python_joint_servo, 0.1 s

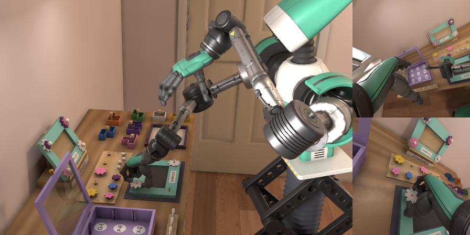R joints 66 16 -78 87 25 -98 101, 538 -28 824, 0 1 -100, 81 -59 -1, 21, tips 16 22 107, 17 71 108, 6 44 66, -10 42 59, -21 41 53. L joints 110 49 -63 122 81 -105 68, 419 125 1188, 0 0 -100, -100 0 0, 96, tips 15 12 123, 21 -106 124, 4 -106 125, -13 -107 122, -28 -104 102. Torso joints 252. Camera 616 1190 1617, -15 -90 -41, -99 15 2
right.servo_j([1.157, 0.279, -1.363, 1.514, 0.432, -1.716, 1.757])
right.gripper.move(0.021)
right.move_thumb(0.016, 0.022, 0.107)
right.move_index(0.017, 0.071, 0.108)
right.move_middle(0.006, 0.044, 0.066)
right.move_ring(-0.010, 0.042, 0.059)
right.move_little(-0.021, 0.041, 0.053)
left.servo_j([1.913, 0.857, -1.101, 2.131, 1.412, -1.831, 1.190])
left.gripper.move(0.096)
left.move_thumb(0.015, 0.012, 0.123)
left.move_index(0.021, -0.106, 0.124)
left.move_middle(0.004, -0.106, 0.125)
left.move_ring(-0.013, -0.107, 0.122)
left.move_little(-0.028, -0.104, 0.102)
torso.move(0.252)

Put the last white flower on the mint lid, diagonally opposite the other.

right.servo_j([1.146, 0.275, -1.370, 1.499, 0.422, -1.700, 1.760])
right.gripper.move(0.019)
right.move_thumb(0.016, 0.023, 0.107)
right.move_index(0.017, 0.070, 0.108)
right.move_middle(0.006, 0.044, 0.067)
right.move_ring(-0.010, 0.042, 0.058)
right.move_little(-0.021, 0.041, 0.054)
